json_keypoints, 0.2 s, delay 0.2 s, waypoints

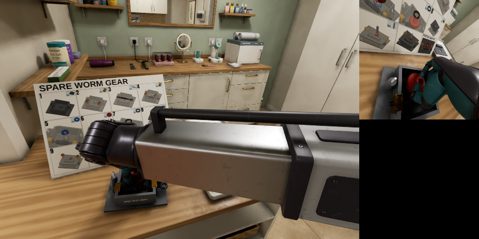R 333 609 881, -3 1 -100, 94 -34 -3, 2, tips 19 31 105, 19 64 106, 7 32 70, -8 28 64, -17 31 56. Base. Camera -37 476 1297, 87 3 -50, 6 -100 4
{"arm": {"points": [335.9, 607.2, 1001.4, 322.3, 612.4, 881.7, 343.1, 604.8, 881.1], "thumb": [18.9, 31.1, 104.5], "index": [19.0, 64.1, 105.8], "middle": [6.6, 32.4, 69.7], "ring": [-7.7, 28.3, 64.5], "little": [-17.0, 31.2, 56.1]}, "base": [0.0, 0.0, 0.000]}

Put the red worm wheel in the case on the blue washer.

{"arm": {"points": [334.7, 606.3, 1002.3, 319.6, 612.4, 882.7, 344.7, 603.6, 882.0], "thumb": [18.2, 26.6, 104.1], "index": [19.1, 68.0, 105.9], "ring": [-7.7, 28.3, 64.0], "little": [-16.9, 31.3, 55.7]}, "base": [-0.1, 0.0, 0.000]}
